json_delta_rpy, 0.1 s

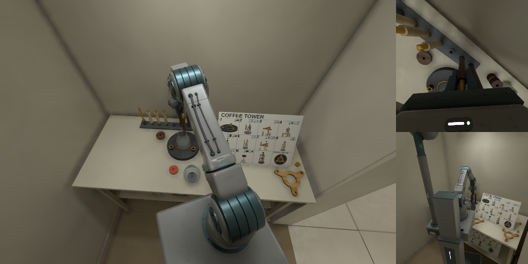R 712 -10 144, 0 0 -100, 34 -94 0, 19. Base. Head -19 52. Camera -5 125 861, 58 -21 -79, -33 -94 0

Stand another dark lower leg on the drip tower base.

{"arm": {"position": {"x": -0.6, "y": 0.9, "z": 11.3}, "grip": 0.00}}
